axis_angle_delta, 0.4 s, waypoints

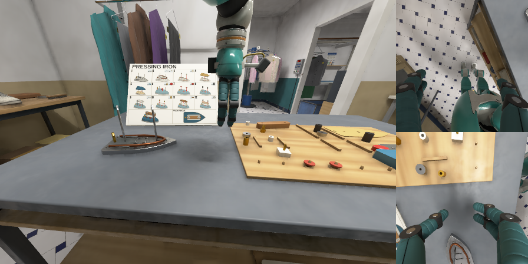R 315 -373 115, 1 -2 -100, -53 85 -2, 46, tips 0 -34 146, 12 28 147, -12 29 147. L 338 155 307, 0 0 -100, 0 -100 0, 126, tips 0 75 145, 12 -74 147, -12 -74 147. Base. Head -52 23. Camera 165 -72 210, 57 -72 -39, -78 -62 0

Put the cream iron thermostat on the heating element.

right position: -7.8 -5.3 -2.3; rotation: 0.17 0.06 -0.98 5.2; gripper: 2.8; thumb: 0.0 1.3 -0.3; index: 0.0 -0.9 -0.2; middle: 0.0 -0.9 -0.2
left position: 0.0 0.0 0.0; rotation: 0.56 -0.80 -0.20 0.1
base: 0.0 0.0 0.0
head: 0.1 0.0
